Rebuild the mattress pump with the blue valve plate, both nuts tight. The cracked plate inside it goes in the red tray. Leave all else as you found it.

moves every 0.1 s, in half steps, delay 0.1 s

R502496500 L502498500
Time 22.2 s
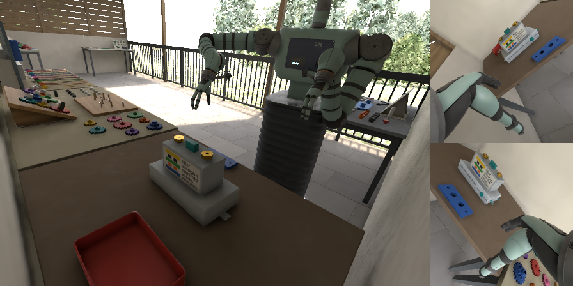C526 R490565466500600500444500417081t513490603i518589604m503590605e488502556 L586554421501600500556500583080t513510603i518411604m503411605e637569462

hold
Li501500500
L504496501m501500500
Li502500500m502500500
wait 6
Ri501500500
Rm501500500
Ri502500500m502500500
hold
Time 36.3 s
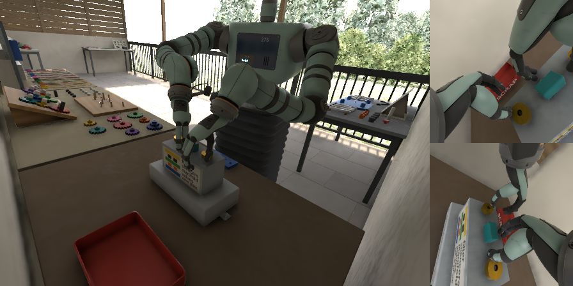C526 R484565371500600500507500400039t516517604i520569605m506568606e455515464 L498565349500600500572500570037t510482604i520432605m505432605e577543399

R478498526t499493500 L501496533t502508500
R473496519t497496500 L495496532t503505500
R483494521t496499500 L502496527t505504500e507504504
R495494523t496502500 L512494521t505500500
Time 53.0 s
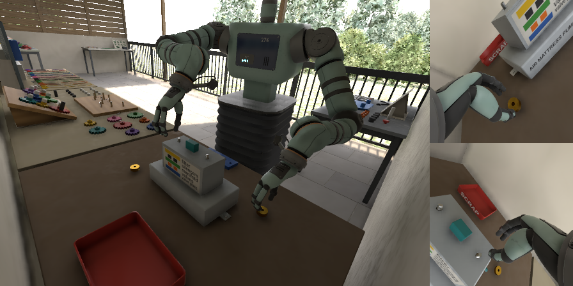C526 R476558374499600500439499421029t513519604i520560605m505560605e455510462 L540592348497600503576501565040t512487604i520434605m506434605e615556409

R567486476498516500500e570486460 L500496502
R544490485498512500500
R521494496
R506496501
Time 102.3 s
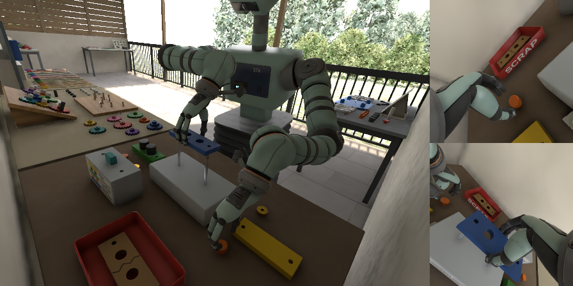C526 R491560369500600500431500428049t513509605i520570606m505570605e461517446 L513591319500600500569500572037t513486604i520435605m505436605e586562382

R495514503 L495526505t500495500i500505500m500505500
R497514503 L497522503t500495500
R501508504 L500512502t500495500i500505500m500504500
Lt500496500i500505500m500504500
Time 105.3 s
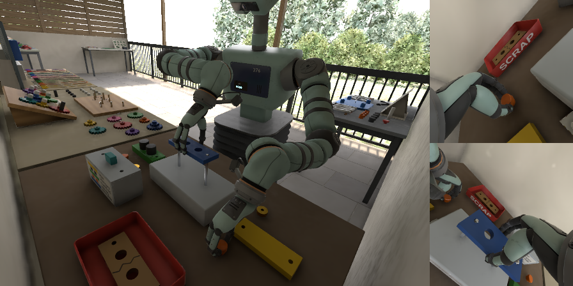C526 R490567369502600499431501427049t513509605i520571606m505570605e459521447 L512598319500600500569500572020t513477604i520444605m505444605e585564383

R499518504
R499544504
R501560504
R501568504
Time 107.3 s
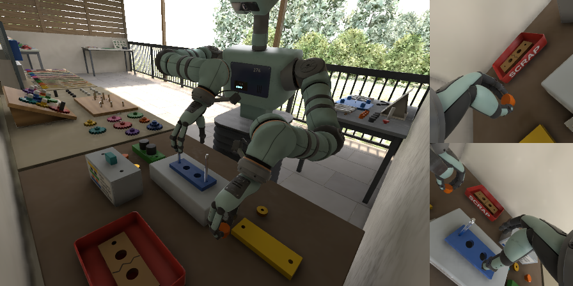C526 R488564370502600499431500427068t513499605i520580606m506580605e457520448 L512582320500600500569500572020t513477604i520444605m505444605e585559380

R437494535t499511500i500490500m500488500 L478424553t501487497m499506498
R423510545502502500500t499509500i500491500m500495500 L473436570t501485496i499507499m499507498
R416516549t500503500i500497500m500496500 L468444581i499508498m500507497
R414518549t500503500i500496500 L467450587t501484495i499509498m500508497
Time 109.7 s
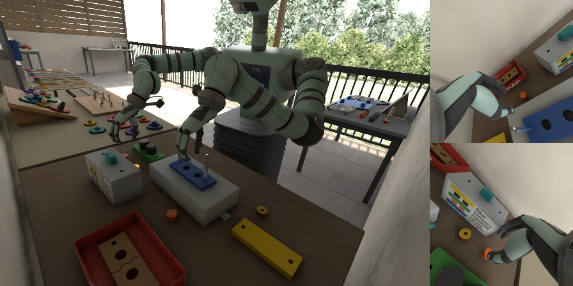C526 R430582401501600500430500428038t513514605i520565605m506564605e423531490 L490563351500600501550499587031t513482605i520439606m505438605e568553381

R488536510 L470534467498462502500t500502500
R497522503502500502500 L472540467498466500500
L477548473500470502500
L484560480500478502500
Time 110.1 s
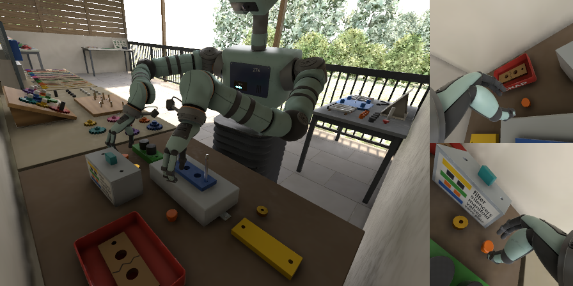C526 R426591403500600500430500428038t513514605i520565605m506564605e423535493 L483572343501600500524499597038t513486604i520435605m506435605e558551385

L488570487498484502500
L495566493
L500552498
L502530500500498500500
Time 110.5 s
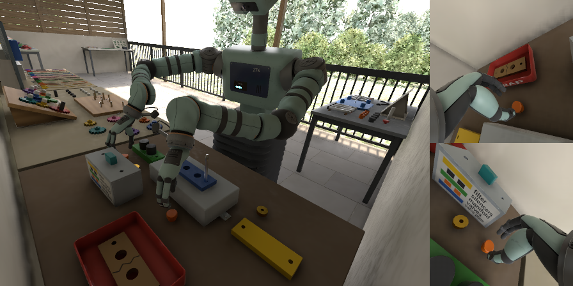C526 R426591403500600500430500428038t513514605i520565605m506564605e423535492 L480587340500600500512500599038t513486604i520435605m506435605e554553388

hold
R502498502
hold
hold
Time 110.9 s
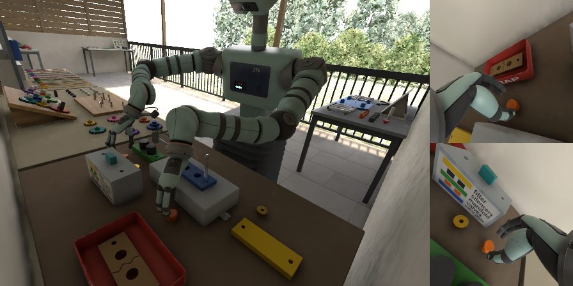C526 R426591403500600500430500428038t513514605i520565605m506564605e423535492 L480591339500600500511500599038t513486604i520435605m506435605e553554389

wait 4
R504496499 L506496501
hold
L504498501
hold
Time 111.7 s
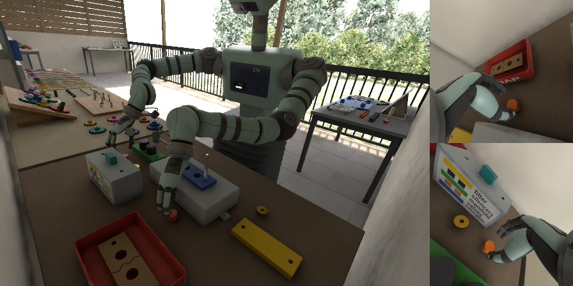C526 R426591403500600500430500428038t513514605i520565605m506564605e423535492 L480591339500600500511500599038t513486604i520435605m506435605e554554389

hold
R502512500 L508508502
R502526498t500503500i500498500m500497500 L512522503t500497500i500502500m500503500
R502526500t500506500i500496500m500495500 L510526502500500502500t500495500i500505500m500505500
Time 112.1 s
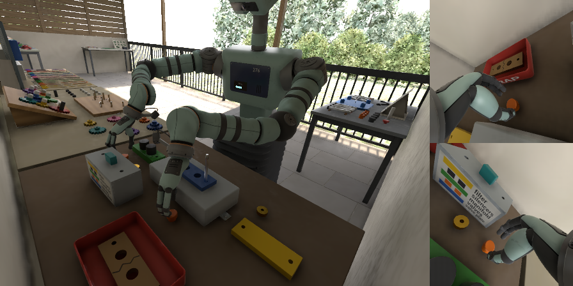C526 R426593403500600500431500428038t513514605i520565605m506564605e423536492 L481592339500600500511500599038t513486604i520435605m506435605e554555389

R504520501i500496500m500495500 L506524501t500495500m500505500
R504510501t500505500i500495500m500495500 L504514501t500495500i500504500m500505500
Rt500505500i500496500m500495500 Lt500496500i500504500m500505500
Rt500505500i500496500m500495500 Lt500496500i500504500m500505500
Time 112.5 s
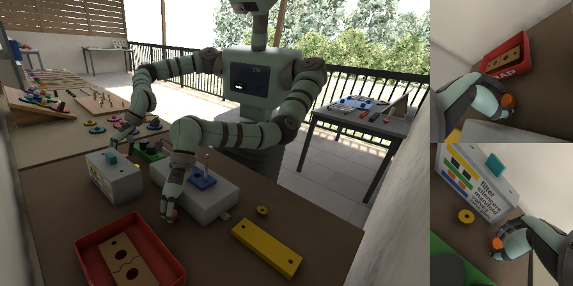C526 R426598403500600500431500428028t513520605i520561605m505559605e424539492 L482598339500600500511500599028t513481604i520440605m506441605e555557389

Rt500503500i500496500m500497500 Lt500496500i500504500m500505500
Rt500500499i500496500m500500499 Lt500501500i500504500m499500500
Ri500496500 Li500502500
Rt500507499i500499500m500497499 Lt500493498m500504498
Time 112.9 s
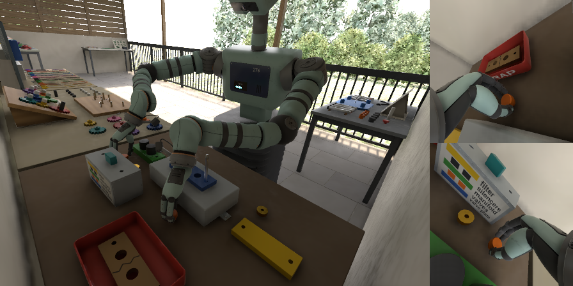C526 R426598403500600500430500428023t513521605i520556605m506557606e424539492 L482598339500600500511500599023t513480605i520444605m505444606e555557389

Rt501514497i499498499m500494499 Lt501485497i499503499m500507498
Rt501511498m500495499 L503492503t501490498i499502499m500504499
Rt501511498i499496499m500494499 L503470503t501491498i499504499m500505499
Rt501511497m499493497 L503446503t501490498i499505499m500506498e496478489
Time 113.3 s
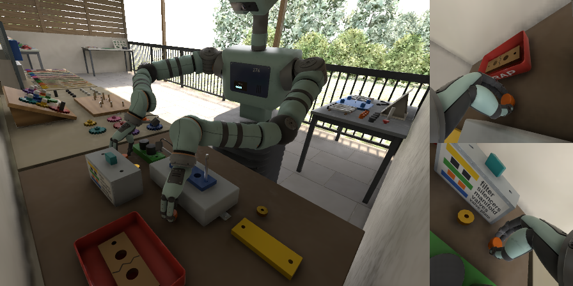C526 R426598403500600500430500428021t513523605i520557605m506557606e424539492 L482597339500600500511500599021t513477604i520444605m505444605e555557389

Rt501512497i500494499 L503428503500502500500t501489497m500507497
Rm500492497 L506422510500506500500i499506498
Rt501513496 L512438521500516500500
Ri499495498 L519460533500524500500t500487496i499506498
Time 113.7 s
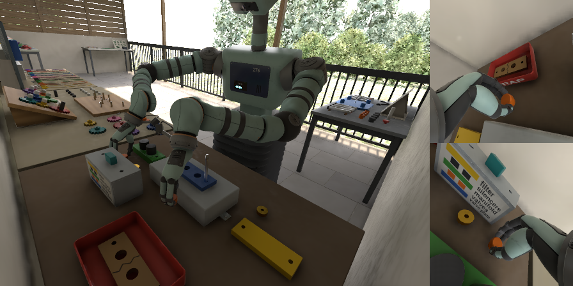C526 R426598403500600500430500428020t513523605i520556605m505556605e424539492 L482584340499600500513500599020t513478604i520444605m505445605e556553387

L526474542500530500500t501485495i499506498m500507497
Rt501514496 L529482547500536498500t501484495i499507498m500508497
Rm499492497 L528488551500538498500
Ri499494499 L528488551500538500500
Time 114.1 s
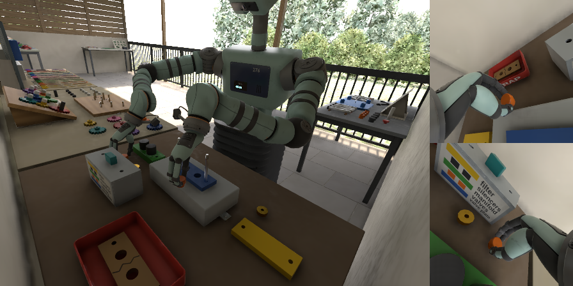C526 R426598403500600500430500428020t513523604i520556605m506556605e424539492 L487577349500600499535501594020t513477604i520444605m505445605e565558385

Rt501515496 L528488551502538500500t501485496e545510491
Rm500491497 L526490549502536498500
L522494542502532498500
R502498502 L517502534502524500500
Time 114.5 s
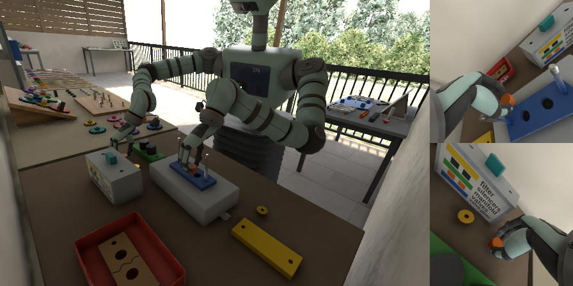C526 R426598403500600500430500428020t513523604i520556605m505556605e424539492 L492575360500600499560501580020t513477604i520444605m505445605e575561383

Rt501516495i499493498 L512516521500514500500
L506524510500508500500
L503516505
hold
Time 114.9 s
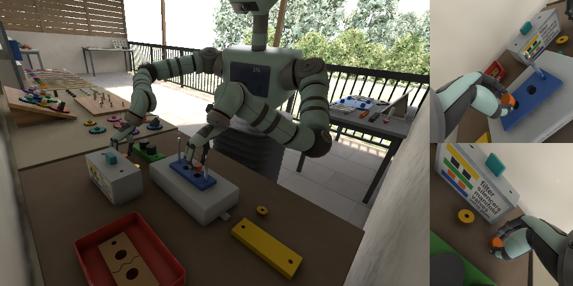C526 R426598403500600500430500428020t513523604i520556605m506556605e424539492 L495579364500600499570501572020t513477604i520444605m505445605e580564384

hold
hold
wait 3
L502502500
L504508501
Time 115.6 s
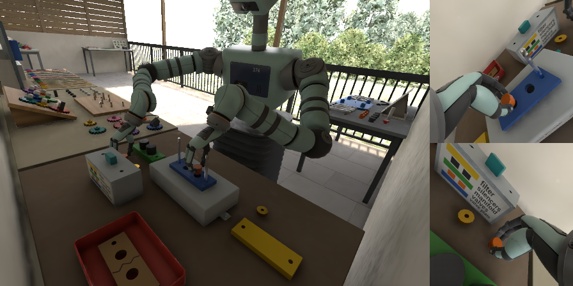C526 R426598403500600500430500428020t513523604i520556605m506556605e424539492 L495579364500600500570501572020t513477604i520444605m505445605e580564384

L504512501500502502500
L504510501
L502504500500500500500
hold
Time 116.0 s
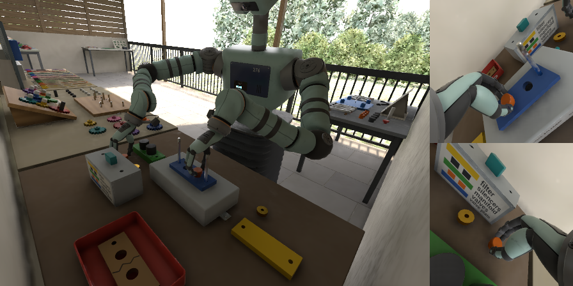C526 R426598403500600500430500428020t513523604i520556605m506556605e424539492 L495582364499600500570501571020t513477604i520444605m505445605e581566385

hold
hold
Rm499490496 L502502502
R502492500 L502508502t500488497i500505499m500506498
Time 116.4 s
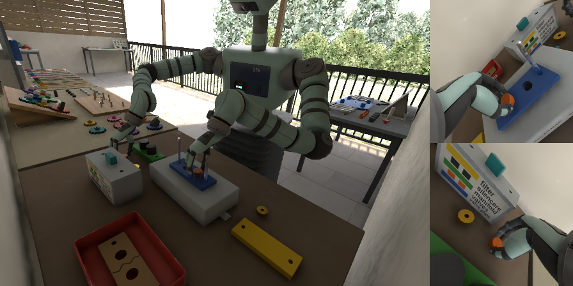C526 R426598403500600500430500428020t513523604i520556605m506556605e424539492 L495582364499600500570501571020t513477604i520444605m505445605e581566385

R502472500 L502506502t500496499i500502499m500502499
R504450501 Lt500501500i500499500m500499500
R511440498 Lt500501500m500499500
R522436493
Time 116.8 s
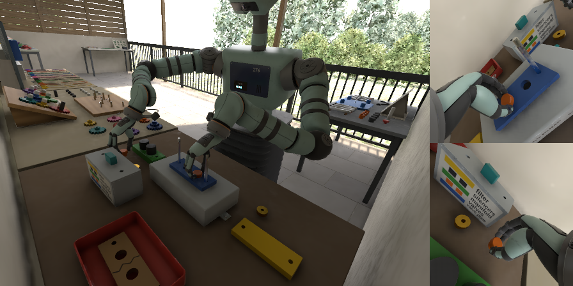C526 R426591403500600500430500428020t513523604i520556605m505556605e424536492 L495584364499600500570501571023t513479604i520443605m505444605e582566385

R543442481e507472469 Li500499500
R562448470e515474452 L502494500t500504500i500496500m500496500
R576446463 L504474501t500507500i500492500m500491500
R580444462 L504454501i500494500
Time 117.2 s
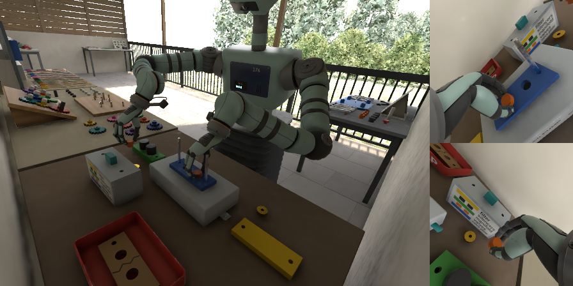C526 R437579398500600500430500428020t513523604i520556605m505556605e425530486 L495583364499600500570501571027t513481604i520441605m505442605e582566385

R582444463 L502444498t500503500m500496500
R582444463 L505446497t500502500i500499500m500499500
R582444461 L514462491t500506500i500494500m500494500
R582444461 L525484481t500512500i500488500m500488500
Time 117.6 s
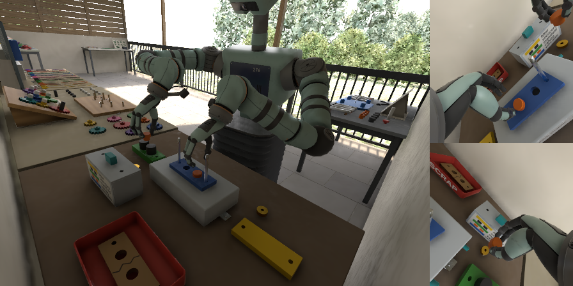C526 R454567389500600500430500428020t513523604i520556605m505556605e431524472 L496572363499600500570501571038t513486604i520436605m505435605e580562383

R584444463 L538506465t500514500i500486500m500486500
R582444463498500500500 L551520452
R577454466 L561530444
R570468468 L567534439
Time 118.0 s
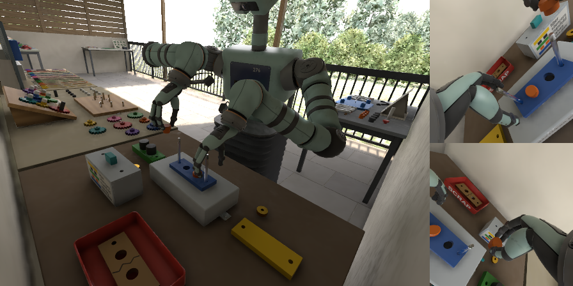C526 R472556380500600500430500428020t513523604i520556605m505556605e443517459 L505575354499600500570501571065t513500605i520421605m506421605e587561382

R557490474 L567534437
R543514481 L567534437
R529542488 L567536437498498498500
R518564494 L567534439e535508510
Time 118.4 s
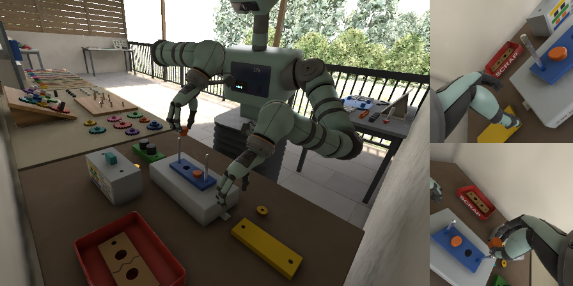C526 R484556374500600500430500428020t513523604i520556605m505556605e453515451 L520584340499600500570501571067t513501604i520421605m506421605e601563383

R506580499 L564532440
R500586502 L559530443
R499570504 L546522457
R501548504 L531514472
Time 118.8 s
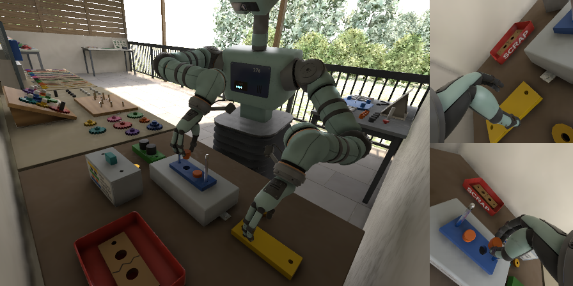C526 R486574373500600500430500428020t513523604i520556605m505556605e455525449 L534591326500600500570500572068t513501604i520421605m506421605e608564385

R499522504 L517506489
L506498499
hold
hold
hold
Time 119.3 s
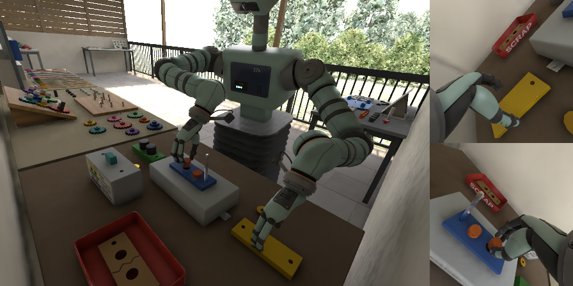C526 R486579373500600500430500428020t513523604i520556605m505556605e456529449 L537593323500600500570500572068t513501604i520421605m506421605e610564385

Rt500516496i499493498m500490496
hold
hold
hold
R499496504 L499496504
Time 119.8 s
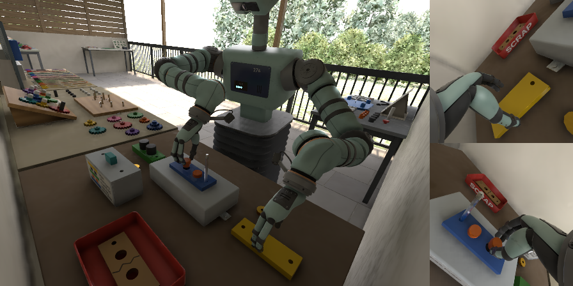C526 R486579373500600500430500428020t512523605i520555605m505556605e456529449 L537593323500600500570500572068t513501604i520421605m506421605e610564385

R497496505 L497496503
L495496503
L497496503
hold
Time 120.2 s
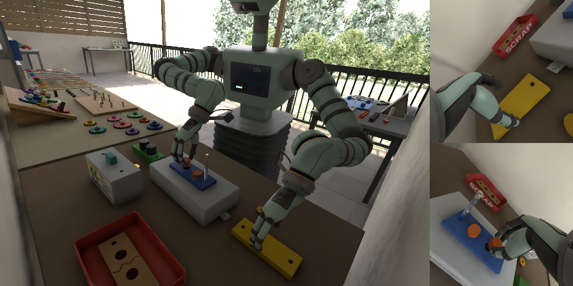C526 R485579373500600500430500428020t512523605i520555605m505556605e455529450 L536593324500600500570500572068t513501604i520421605m506421605e610564385

hold
R503502503500500498500 L501512504500498500500
R503506503 L501528504500494500500t500497500i500504500m500503500
R502508502500502498500 L499530504t500494500i500506500m500505500
R501510504 L499524504i500506500m500505500
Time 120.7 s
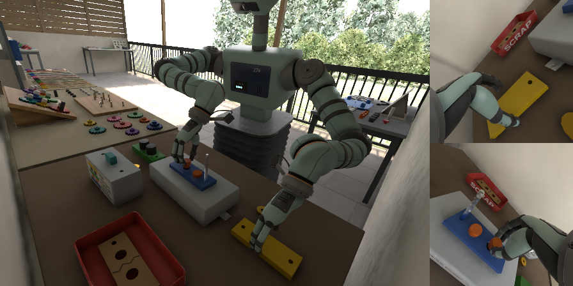C526 R486580373501600500430500428020t512523605i520555605m505556605e456530449 L536597324500600500568500573067t513501604i520422605m506421605e610565386

R501506504 L500514502t500495500i500506500m500505500
Lt500495500i500506500m500505500
Lt500495500i500506500m500505500
Lt500499500i500501500m500505500
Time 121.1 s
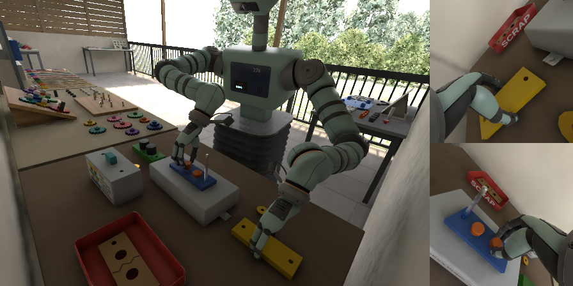C526 R486582373501600500430501429020t512523605i520555605m505556605e456531449 L536601324500600500568500573053t513494604i520429605m505427605e609567387

Lm500505500
Lt500496500i499502500m500501500
Lt500488500i499505500m500503499
Lt501482499i499508500m500506499
